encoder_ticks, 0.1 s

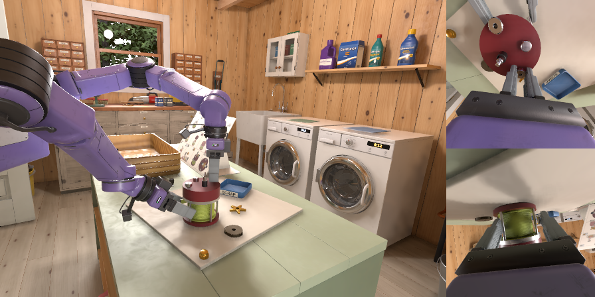R joints 100 -14 50 89 10 53 -76, 492 203 51, 66 49 -56, -60 80 0, 80. L joints 113 40 54 85 85 86 -160, 572 251 134, 0 0 -100, -15 99 0, 19. Torso joints 684. Base. Camera 651 -466 394, -7 97 -23, 100 8 4
3183,1888,2612,3062,2159,2649,1179,80,3332,2507,2664,3010,3018,3024,222,19,684,0,0,2048

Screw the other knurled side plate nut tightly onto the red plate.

3183,1889,2611,3061,2159,2647,1179,70,3332,2506,2663,3009,3018,3024,216,0,684,0,0,2048
